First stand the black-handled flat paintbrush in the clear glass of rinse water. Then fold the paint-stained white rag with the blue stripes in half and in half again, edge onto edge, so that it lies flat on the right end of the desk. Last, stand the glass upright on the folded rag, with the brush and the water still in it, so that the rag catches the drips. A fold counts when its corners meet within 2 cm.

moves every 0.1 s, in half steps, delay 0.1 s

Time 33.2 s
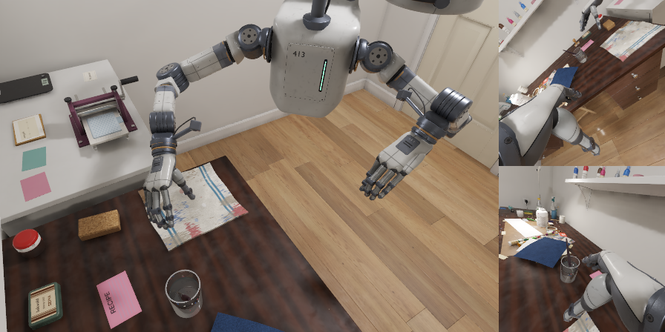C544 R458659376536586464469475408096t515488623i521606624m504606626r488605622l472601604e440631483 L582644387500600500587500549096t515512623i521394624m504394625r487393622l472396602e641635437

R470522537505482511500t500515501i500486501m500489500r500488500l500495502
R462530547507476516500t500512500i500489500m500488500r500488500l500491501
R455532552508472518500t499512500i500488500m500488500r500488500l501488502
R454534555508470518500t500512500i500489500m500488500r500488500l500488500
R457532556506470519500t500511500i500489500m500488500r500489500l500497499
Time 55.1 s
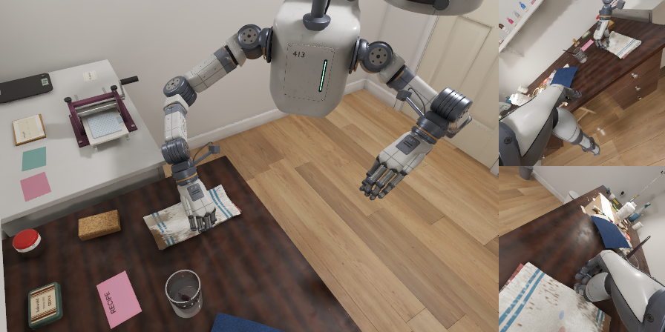C544 R470689389500600500554500416005t515537624i521557626m504557626r487557621l472560609e446638474 L582644387500600500587500549096t515512623i521394624m504394625r487393622l472396602e641635437

R501500506500510500500t500488500i500511499m500511499r500510500l499511500
R503500512500520500500t500480500i500518499m500516499r501517500l500518501
R505498517500528500500t500481500i500518500
R507498521500534500500m500512500r500512500l501511500
R508498523500538500500
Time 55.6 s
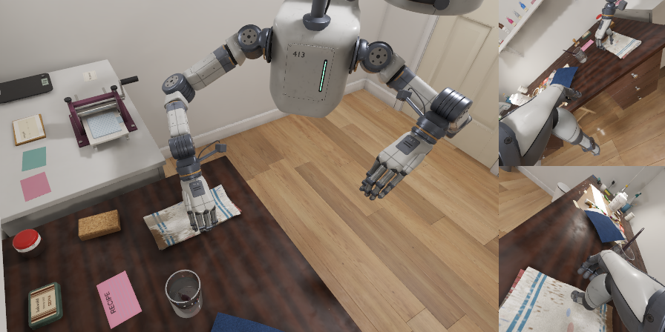C544 R471689392500600500536500407041t515518624i521575626m504573625r488574621l472577610e444637479 L582644387500600500587500549096t515512623i521394624m504394625r487393622l472396602e641635437

R507498521502538499500
R507498521501538497500
R508498523499538498500
R506498524500536500500
R507498521502538499500
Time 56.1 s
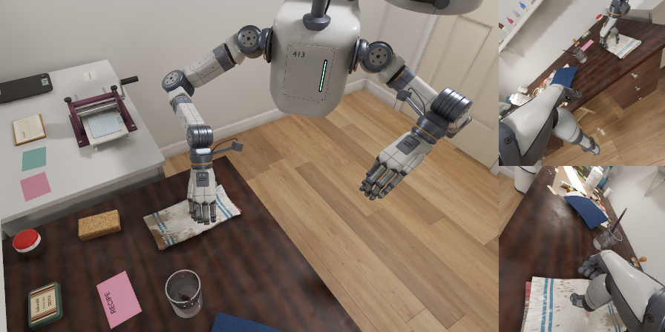C544 R473688399500600499501499400045t515516624i521576626m504577625r487577621l473579610e443639485 L582644387500600500587500549096t515512623i521394624m504394625r487393622l472396602e641635437

R507498521502538499500
R507500521502536499500
R508500523500536500500
R508500523500538500500
R508500523502538499500
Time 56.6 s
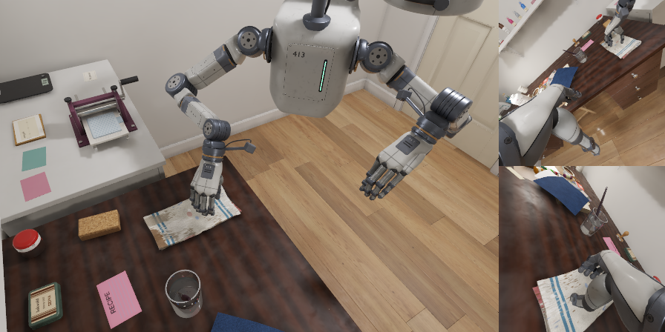C544 R475688405500600499465499406045t515516624i521576626m504577625r487577621l473579610e446643486 L582644387500600500587500549096t515512623i521394624m504394625r487393622l472396602e641635437

R508502523502536499500
R508504523500536500500e513514490
R509504525500536500500
R509504525502536499500
R509510525502536499500
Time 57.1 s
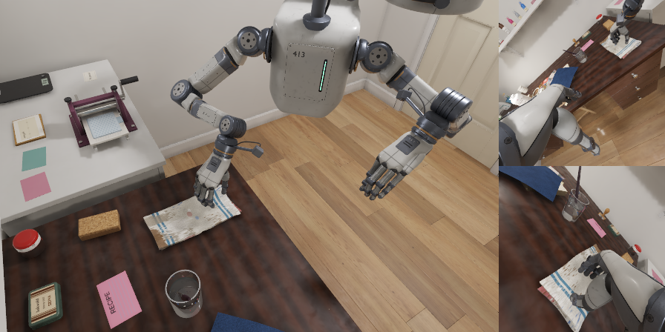C544 R477689411500600499435500424045t515516624i521576626m504577625r487577621l473579610e450648484 L582644387500600500587500549096t515512623i521394624m504394625r487393622l472396602e641635437

R507510525502536499500
R508510527502536499500
R507508521501530502500
R505506515501520502500
R501504508500510500500
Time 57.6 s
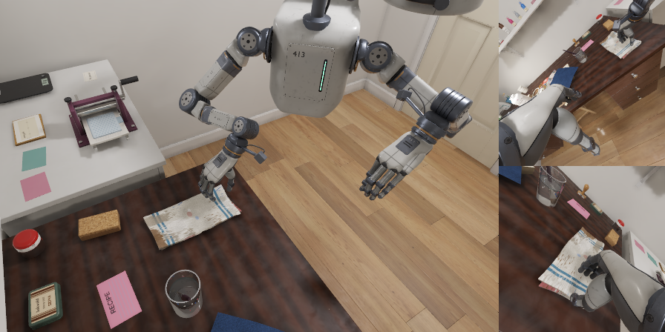C544 R479691418500600500415500447045t515516624i521576626m504577625r487577621l473579610e456654482 L582644387500600500587500549096t515512623i521394624m504394625r487393622l472396602e641635437

hold
hold
R500520500
R500536500
R502536499
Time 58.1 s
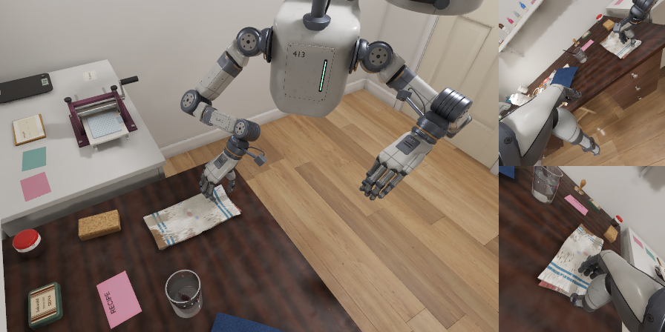C544 R479695418500600500415500448045t515516624i521576626m504577625r487577621l473579610e457655484 L582644387500600500587500549096t515512623i521394624m504394625r487393622l472396602e641635437

R502526499
R500522500
R500518500
R501512502502500499500
Ri500502500m500501501
